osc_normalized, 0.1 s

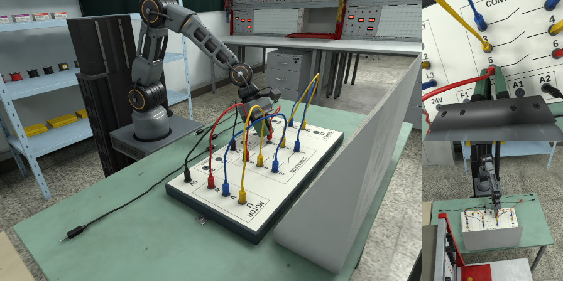R 542 76 69, 51 -5 -86, -9 -100 0, 12. Base. Camera 906 -589 431, -59 66 -46, 76 64 -5

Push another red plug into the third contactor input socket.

[0.000, 0.000, -0.022, 0.000, 0.000, 0.000, 1.00, 0.000, 0.000, 0.000]
